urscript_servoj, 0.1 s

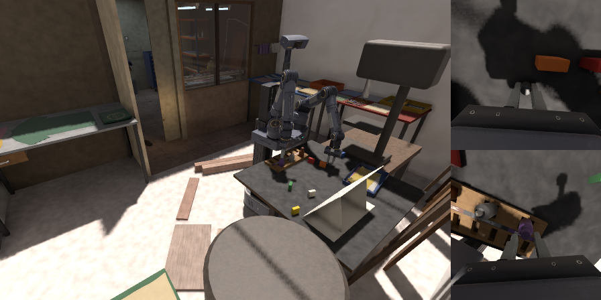R joints -43 23 -81 138 14 26 -69, 253 -327 916, 0 0 -100, 39 -92 0, 32. L joints -39 66 -20 87 0 38 -51, 473 -25 820, 0 0 -100, -98 -17 0, 20. Torso joints 545. Base. Camera 989 -1538 1759, -64 58 -51, 67 74 0
servoj([-0.7451, 0.3962, -1.4075, 2.4155, 0.2416, 0.4572, -1.2118]) # right
rq_move(181) # right
servoj([-0.6728, 1.1549, -0.3404, 1.5224, 0.0047, 0.6572, -0.8977]) # left
rq_move(208) # left
set_torso([0.545])
set_base([0.000, 0.000, 0.0000])

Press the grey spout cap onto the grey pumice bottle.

servoj([-0.6712, 0.4042, -1.3364, 2.4187, 0.2609, 0.4253, -1.2293]) # right
rq_move(255) # left
set_base([0.000, 0.000, 0.0001])
